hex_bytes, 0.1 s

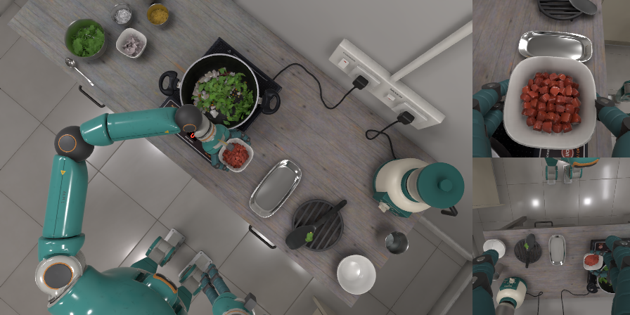R 1 713 -227, 0 100 0, -77 0 63, 126, tips 0 -75 146, 12 74 147, -12 74 147. L -1 1063 92, 52 79 -34, -58 3 -81, 81, tips 0 50 145, 12 -50 147, -12 -47 147. Camera 1213, 0 100 8, 100 0 0

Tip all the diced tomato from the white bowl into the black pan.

8008008008008008000008008008008008008008008008007C476A6DE8A27987A67A5800800800800800800800800800
